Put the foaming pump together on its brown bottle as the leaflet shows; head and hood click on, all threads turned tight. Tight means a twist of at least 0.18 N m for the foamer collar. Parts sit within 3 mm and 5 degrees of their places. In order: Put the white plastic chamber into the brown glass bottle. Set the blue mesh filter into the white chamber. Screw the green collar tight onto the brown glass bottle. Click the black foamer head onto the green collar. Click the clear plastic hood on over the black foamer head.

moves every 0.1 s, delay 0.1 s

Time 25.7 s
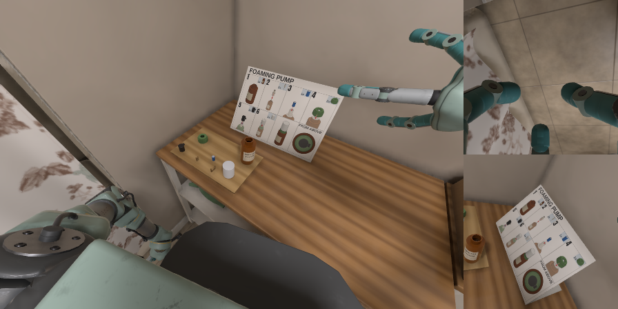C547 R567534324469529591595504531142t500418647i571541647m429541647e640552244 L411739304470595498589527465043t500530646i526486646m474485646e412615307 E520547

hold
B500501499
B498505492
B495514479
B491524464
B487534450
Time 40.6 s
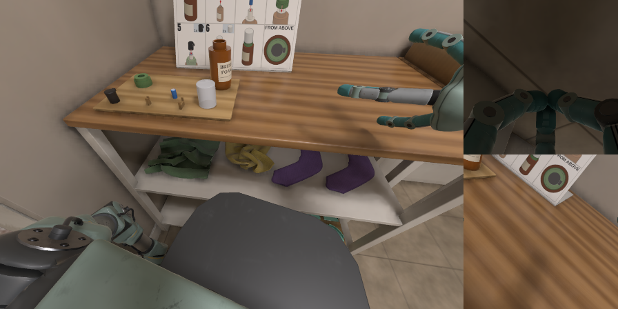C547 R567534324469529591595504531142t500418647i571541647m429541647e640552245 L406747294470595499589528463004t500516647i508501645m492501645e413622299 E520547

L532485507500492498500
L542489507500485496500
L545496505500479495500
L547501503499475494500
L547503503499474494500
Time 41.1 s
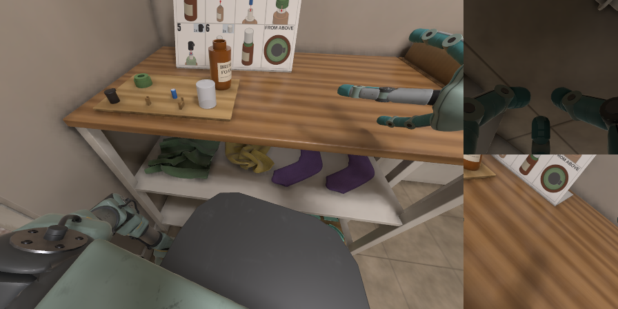C547 R567534324469529591595504531142t500418647i571541647m429541647e640552245 L423743297476597493596523481023t500520647i517491646m483490647e416620304 E520547

L544503503499475494500
L540503502500477494500
L530502502500483495500
L520501501500489497500
L510500501500494498500
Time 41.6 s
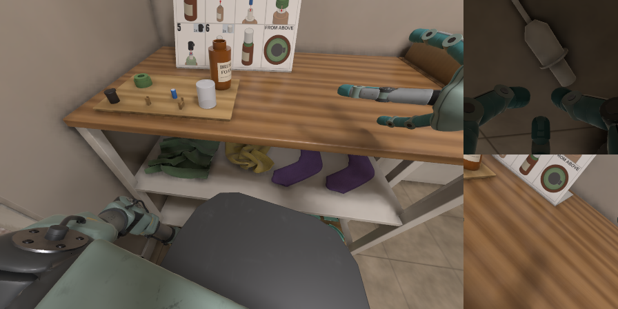C547 R567534324469529591595504531142t500418647i571541647m429541647e640552245 L439745297486598486598515513024t500520647i517490646m483490647e420622303 E520547

hold
hold
hold
Lt500506499i496502500m504502500
hold
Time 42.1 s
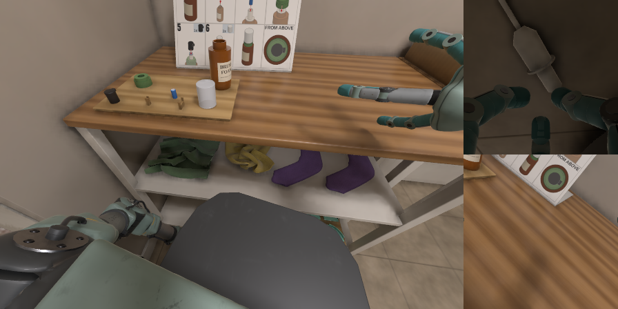C547 R567534324469529591595504531142t500418647i571541647m429541647e640552245 L442745298489598486597514518024t500520647i517490646m483490647e420623303 E520547

Lt500506499
Lt500508500i496502500m504502500
Lt500509501i496502500m504502500
Lt500509501i496502500
Li496502500m504502500
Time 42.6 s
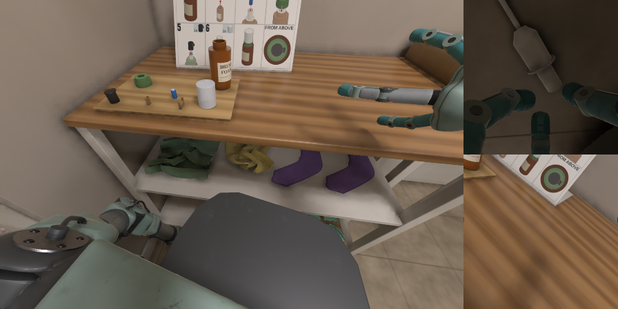C547 R567534324469529591595504531142t500418647i571541647m429541647e640552245 L442745298489598486597514518023t500532646i512493646m488493647e420623303 E520547

Li496502500m504503500
hold
hold
hold
L500505499
L499511498
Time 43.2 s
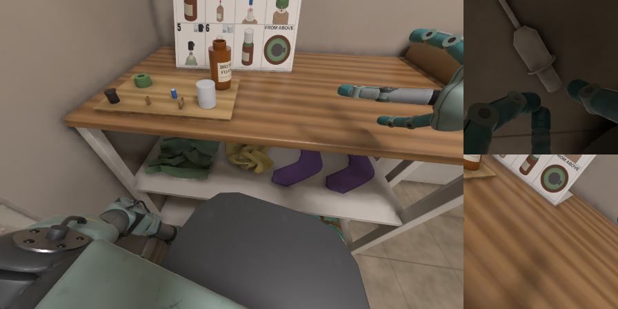C547 R567534324469529591595504531142t500418647i571541647m429541647e640552245 L442745298489598486597514518019t500536647i508496647m492496647e420623303 E520547

L498519496
L497522496
L499520497
L501514499
L502507499
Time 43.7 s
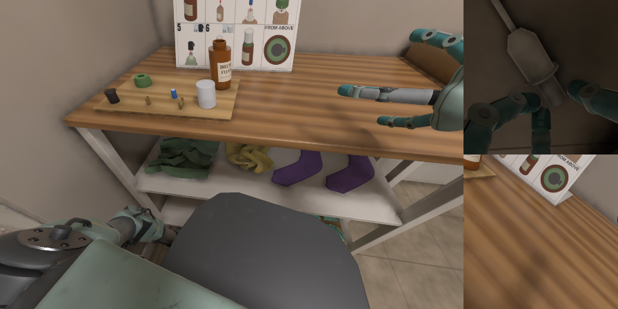C547 R567534324469529591595504531142t500418647i571541647m429541647e640552245 L441753296489598485597514518019t500536647i508496647m492496647e427628298 E520547

hold
hold
L500499500
hold
Lt500493500
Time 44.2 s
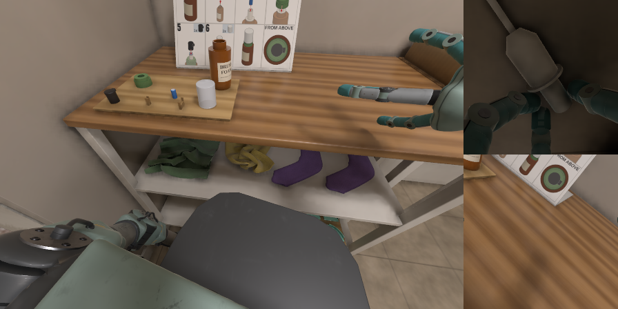C547 R567534324469529591595504531142t500418647i571541647m429541647e640552245 L442755296489598486597514518019t500536647i508496647m492496647e429630296 E520547

Lt500496502
Lt500496502
Lt500496502
Lt500493500
Lt500492499
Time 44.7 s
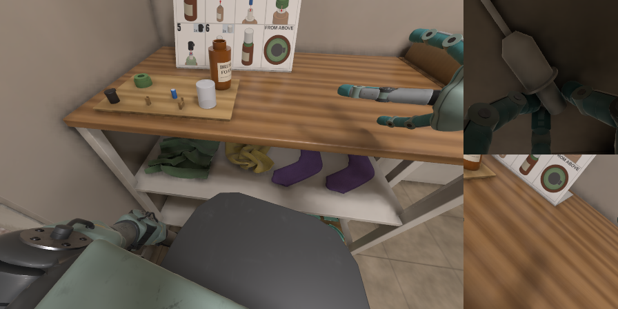C547 R567534324469529591595504531142t500418647i571541647m429541647e640552245 L442755296489598486597514518015t500530649i508496647m492496647e429630296 E520547

Lt500491499i499501500m501500499
Lt500491499
Li498503500m502503498
Li497505498m502505497
Lt500493498i496508498m502508497
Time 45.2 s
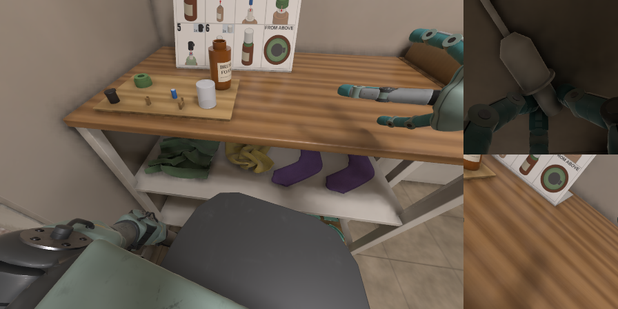C547 R567534324469529591595504531142t500418647i571541647m429541647e640552245 L442755296489598486597514518013t500525649i508494648m493494647e429630296 E520547

Li496509496m503509496
hold
hold
L500493499
L498487498
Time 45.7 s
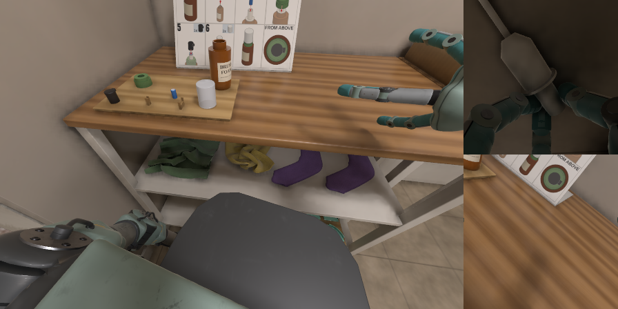C547 R567534324469529591595504531142t500418647i571541647m429541647e640552245 L442755296489598486597514518012t500527650i506496647m492497646e429630296 E520547

L491482495
L485482491
L482485488
L484489489
L490493492
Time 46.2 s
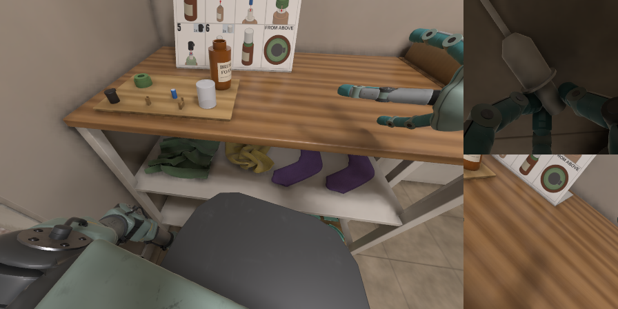C547 R567534324469529591595504531142t500418647i571541647m429541647e640552245 L437748293489598486597514518012t500527650i506497647m492497646e420625299 E520547

hold
L499498499
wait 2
R499497499 L500497500
R499491499e500493501 L500491500e501493501
R500483499e500485500 L500483500e502484501
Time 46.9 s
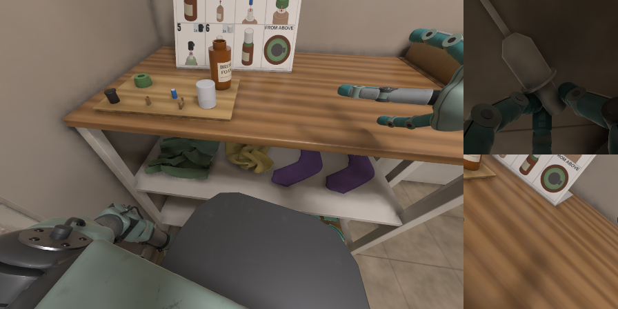C547 R567534324469529591595504531142t500418647i571541647m429541647e640552245 L435747292489598486597514518012t500527650i506497647m492497646e417624299 E520547

R500473499e500476500 L500474500e501476501
R500468499e500471501 L500468500e498471502
R500467499e499470502 L500467500e496470502
R499469500e499472502 L500469500e498472501
R500471499e500474501 L500472499e500474500
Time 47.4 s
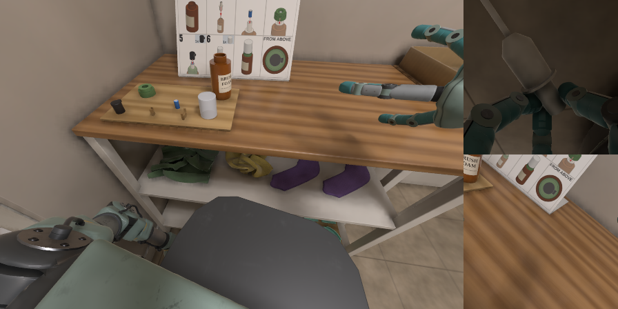C547 R567533324469529591595504531142t500418647i571541647m429541647e640551245 L435746292489598486597514518012t500527650i506497647m492497646e415623300 E520547

R499473499e500475500 L499473499e501475500
R500476499e500477499 L499476500e503476499
R499482499e501481498 L500482500e507481497
R500490499
L501496499
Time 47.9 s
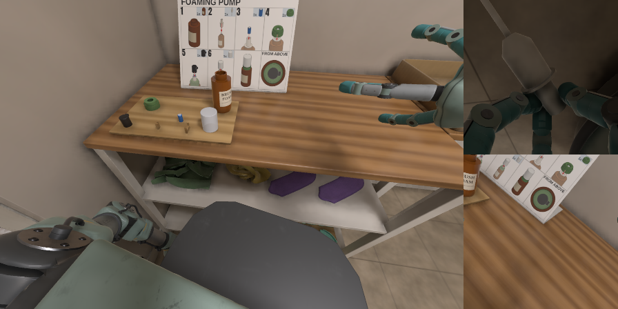C547 R567533324469529591595504531142t500418647i571541647m429541647e640551245 L435746292489598486597514518012t500527650i506497647m492497646e416623299 E520547

hold
hold
hold
hold
L500498500
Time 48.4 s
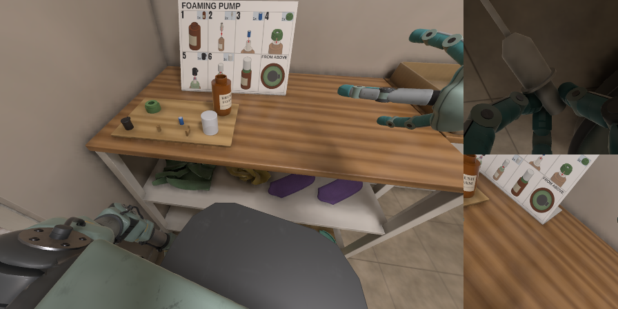C547 R567534324469529591595504531142t500418647i571541647m429541647e640552244 L435747292489598486597514518012t500527650i506497647m492497646e417624299 E520547

R499495499e500498501 L500495500e501497500
R499490499e500492501 L500490500e501492500
R499483499e500486501 L500484500e502485500
R500478499e500480500 L500478500e502480500
R500472499e500475501 L500473500e500475501
R500467499e499471502 L500468499e497471502
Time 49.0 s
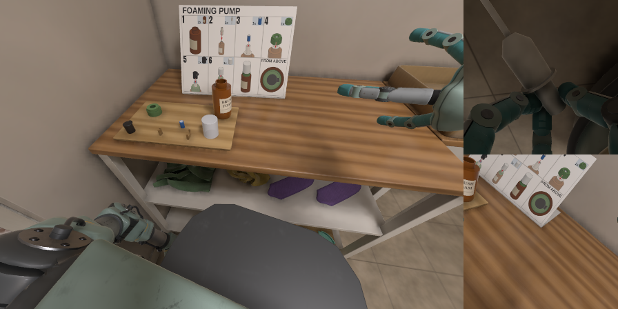C547 R567534324469529591595504531142t500418647i571541647m429541647e640552245 L435747292489598486597514518012t500527650i506497647m492497646e417624299 E520547

R500466499e499470502 L500466499e496470503
R499468499e499472502 L500469499e498471502
R499472499e500474501 L500472500e500474501
R499475499e500476500 L499475500e502476499
R500473499e500475500 L499472500e500474500
